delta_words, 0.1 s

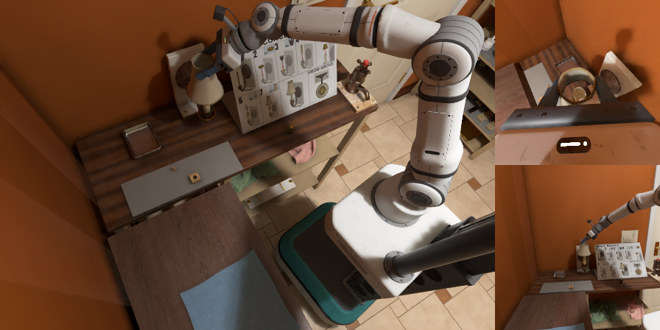R -76 651 626, -74 67 -1, -2 0 100, 61. Base. Camera 962, 7 89 45, 100 -7 0

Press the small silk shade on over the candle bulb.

R left 2 near 1 tipright 1 close 10 B500500500
